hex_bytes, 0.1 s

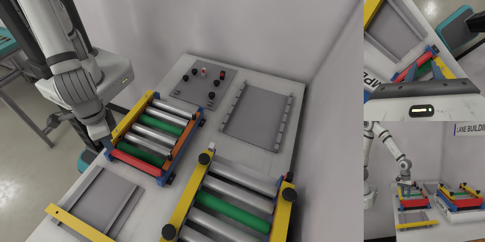R -239 515 343, 0 100 1, -46 -1 89, 36. Base. Camera 1501, -2 78 63, 100 3 0

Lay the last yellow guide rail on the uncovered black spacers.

88774D82F7FF8058E0AC4800800800
